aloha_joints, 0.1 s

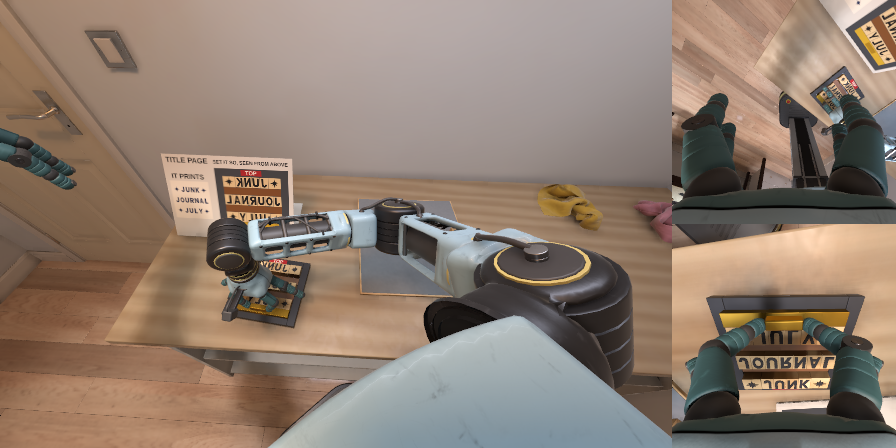R joints 52 23 -71 102 56 -99 26, 409 -40 47, 0 0 -100, 71 70 0, 36, tips 19 -26 131, 19 26 131, -19 94 113, -19 -94 113. L joints 128 18 -122 56 -51 97 -60, 564 170 381, 0 0 -100, 0 -100 0, 112, tips 19 66 131, 19 -66 131, -19 -66 131, -19 66 131. Torso joints 705. Base. Head -36 50. Camera 117 -45 601, 52 -38 -77, -59 -81 0
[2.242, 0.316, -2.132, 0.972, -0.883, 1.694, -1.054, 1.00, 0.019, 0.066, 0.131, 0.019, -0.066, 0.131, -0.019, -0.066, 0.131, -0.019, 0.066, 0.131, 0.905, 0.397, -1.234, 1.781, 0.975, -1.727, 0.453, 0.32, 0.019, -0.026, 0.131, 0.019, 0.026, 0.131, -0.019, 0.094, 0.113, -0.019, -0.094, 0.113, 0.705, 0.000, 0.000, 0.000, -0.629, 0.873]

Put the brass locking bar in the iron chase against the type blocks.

[2.242, 0.316, -2.132, 0.973, -0.883, 1.694, -1.054, 1.00, 0.019, 0.066, 0.131, 0.019, -0.066, 0.131, -0.019, -0.066, 0.131, -0.019, 0.066, 0.131, 0.907, 0.408, -1.228, 1.776, 0.980, -1.723, 0.439, 0.19, 0.019, -0.021, 0.130, 0.019, 0.018, 0.129, -0.019, 0.094, 0.113, -0.019, -0.094, 0.113, 0.705, 0.000, 0.000, 0.001, -0.629, 0.873]
